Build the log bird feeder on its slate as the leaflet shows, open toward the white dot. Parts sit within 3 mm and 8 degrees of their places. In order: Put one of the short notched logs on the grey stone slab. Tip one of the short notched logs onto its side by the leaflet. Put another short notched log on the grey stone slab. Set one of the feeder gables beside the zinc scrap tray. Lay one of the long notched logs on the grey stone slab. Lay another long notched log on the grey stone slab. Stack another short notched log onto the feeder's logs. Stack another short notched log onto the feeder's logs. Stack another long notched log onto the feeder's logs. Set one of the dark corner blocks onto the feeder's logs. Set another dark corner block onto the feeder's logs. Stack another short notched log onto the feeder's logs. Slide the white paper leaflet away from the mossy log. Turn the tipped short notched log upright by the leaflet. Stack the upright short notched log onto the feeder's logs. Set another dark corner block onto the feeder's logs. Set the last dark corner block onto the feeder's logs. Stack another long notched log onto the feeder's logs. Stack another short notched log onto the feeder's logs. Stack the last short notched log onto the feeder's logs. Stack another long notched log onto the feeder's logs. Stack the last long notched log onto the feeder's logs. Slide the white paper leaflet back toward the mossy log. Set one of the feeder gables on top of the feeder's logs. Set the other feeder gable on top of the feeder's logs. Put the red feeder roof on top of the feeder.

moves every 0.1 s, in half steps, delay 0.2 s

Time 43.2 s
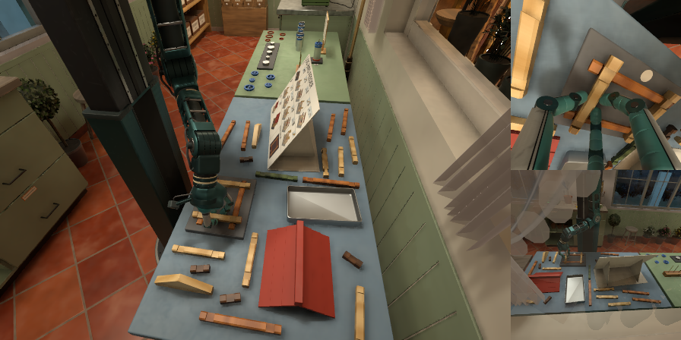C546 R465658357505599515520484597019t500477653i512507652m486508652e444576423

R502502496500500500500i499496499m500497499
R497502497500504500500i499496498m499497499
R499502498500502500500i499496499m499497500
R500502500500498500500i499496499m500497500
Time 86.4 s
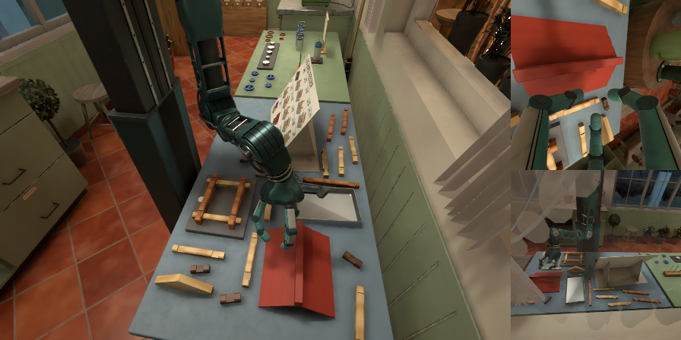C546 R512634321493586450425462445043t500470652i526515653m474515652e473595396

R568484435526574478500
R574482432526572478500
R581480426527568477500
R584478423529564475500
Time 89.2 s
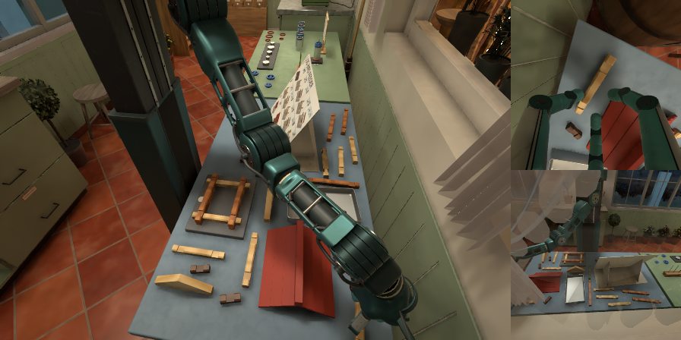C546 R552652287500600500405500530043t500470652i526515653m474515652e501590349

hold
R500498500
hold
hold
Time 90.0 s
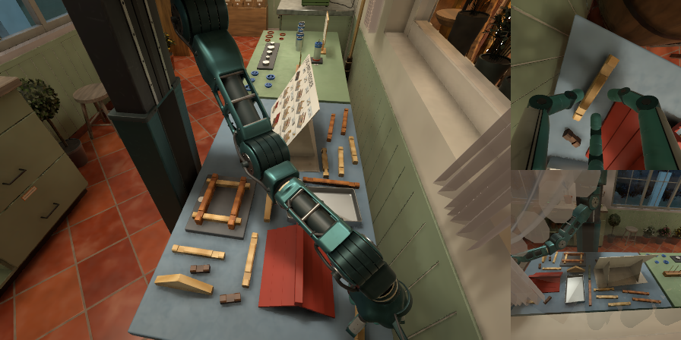C546 R552658287500600500405500530041t500470652i524514652m475514652e501594349

R500528500t500504500i497498500m504498500
R500516500t500503501i498499501
R500506500t500504500i497498500m503498500
Rt500504500i496498500m504498500
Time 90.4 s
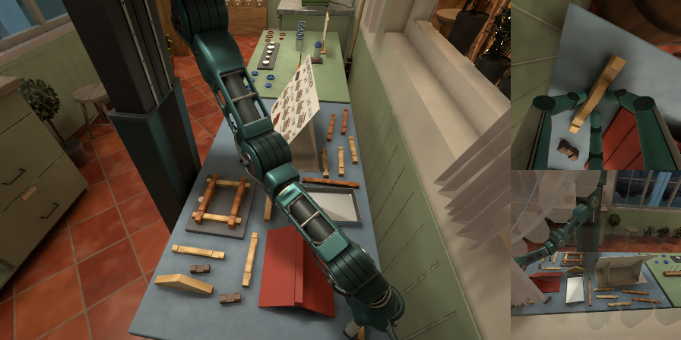C546 R552663287500600500405500530031t500475652i520512652m480512652e502592348

Rt500505500i496498500
Rt500499500i496498500m504498500
Rt500501500i499499500m501499500
Rt500505498i496497498m505497498
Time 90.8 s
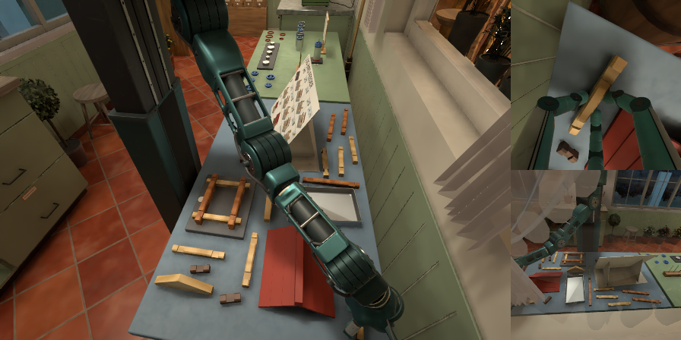C546 R552664287500600500405500530025t500478653i517510653m483510653e502592348

Rt500507498m504498498
R500494500t500507498i496497498m504497498e500494500
R500484500t500506498e500482500
R500472500i495497498m504498498e500470500
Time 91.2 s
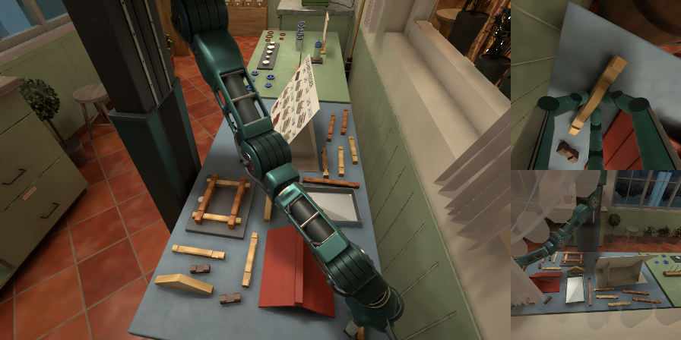C546 R552663287500600500405500530022t500478653i516509652m484509652e502592348

R500462500e500462500
R500452500e498460501
R500446500e498462501
R500450500e498462501
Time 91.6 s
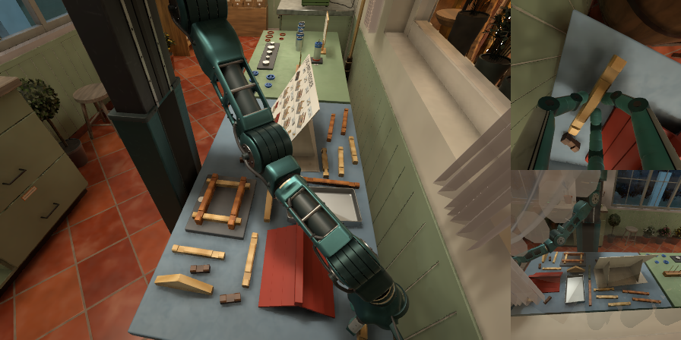C546 R552655287500600500405500530021t500478653i515508652m485509652e502585348

R498456501e498462501
R500462500e500458500
R500462500e500458500
R500460500e500458500
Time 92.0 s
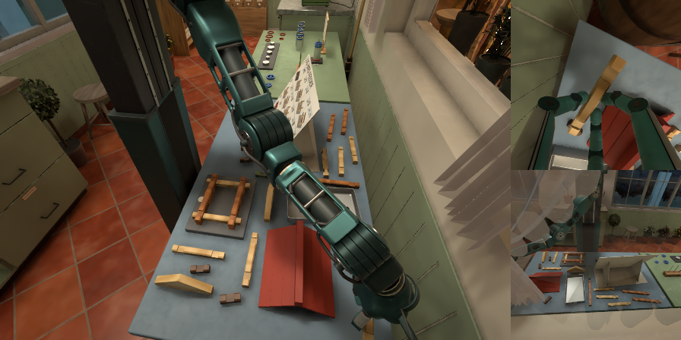C546 R552646287500600500405500530021t500478653i515508652m485509651e502577349

R500458500e500458500
R500460500e500458500
R500458500e500460500
R500460500e500460500
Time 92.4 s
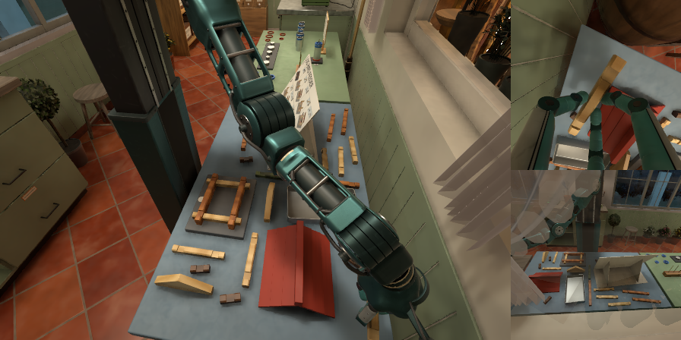C546 R552637287500600500405500530021t500478653i515508652m485509651e502568348

R500460500e500460500
R501460502e500460500
R501460502i497498499m503497499e500460500
R498460501e500460500
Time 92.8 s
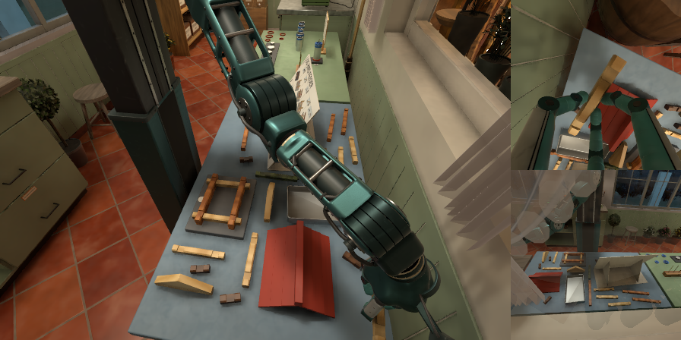C546 R552628287500600500405500530021t500478653i515508652m485509651e502559348

R498460501e500458500
R500458500e500456500
R500462500i497497498m503497498e502456499
R500468500i497497498m503497498e502454496
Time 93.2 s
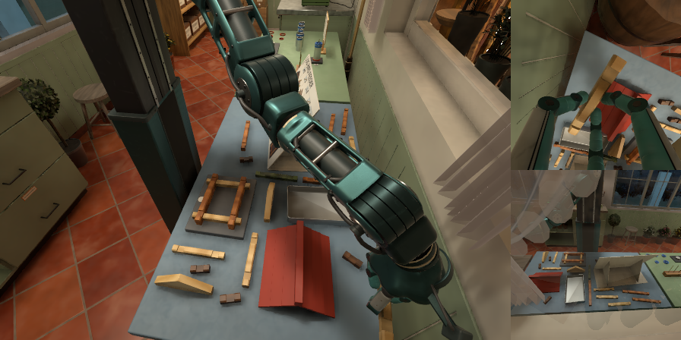C546 R552620287500600500405500530021t500478653i515509652m485509652e502551349

R500480500i497497498m503497498e500466497
Ri498498499m502497499
Ri498498499m502497499
Ri498497499m502497499
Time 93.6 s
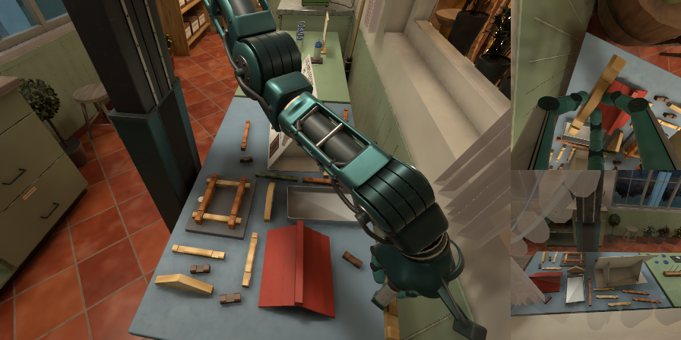C546 R552616287500600500405500530021t500478653i515508652m485508651e502544348

Ri498497499m502497499
Ri498497498m502497498
R495500504500498500500i498497498m502497498
R482506510498488501500i498497499m502497499
R464514520495474504500i498497499m502497499
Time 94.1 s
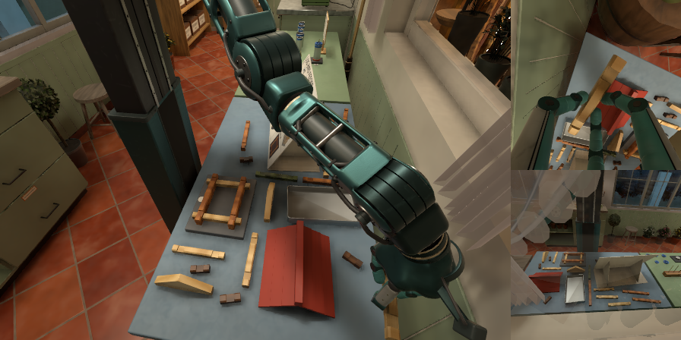C546 R552616287500600500404500530021t500478653i515508652m485508651e502544348

R444522529491458508500i498497499m502497499
R432526537483444511500i498497499m502497499
R427528541478432514500
R427528544475426516500
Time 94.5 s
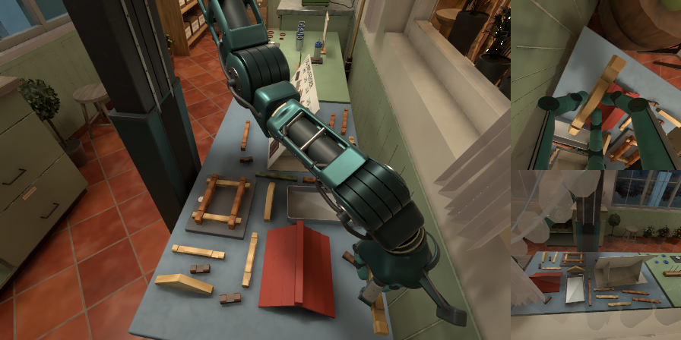C546 R543619292497600495400497507021t500478653i515508652m485509652e495555356

R431526543474424519500
R434524540473422520500
R435524537474422519500
R436522536476422521500
